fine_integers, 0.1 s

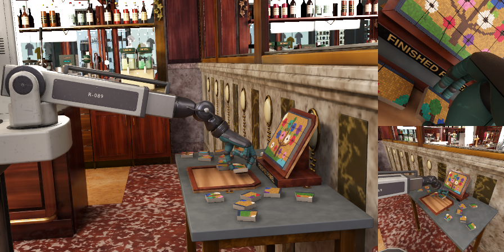R 709 -21 47, 5 -2 -100, 98 -20 6, 40, tips 15 17 122, 24 71 123, 6 72 123, -8 28 65, -17 31 57. Base. Camera 319 -1303 410, 16 97 -16, 98 -17 -4
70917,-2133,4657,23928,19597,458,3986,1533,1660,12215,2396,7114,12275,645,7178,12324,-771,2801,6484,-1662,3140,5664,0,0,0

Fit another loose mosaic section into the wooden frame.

71697,-1094,4564,23222,20410,617,2524,1634,3525,11797,2294,6203,12108,605,6030,11997,-783,2803,6349,-1558,3084,5745,-1,-15,1
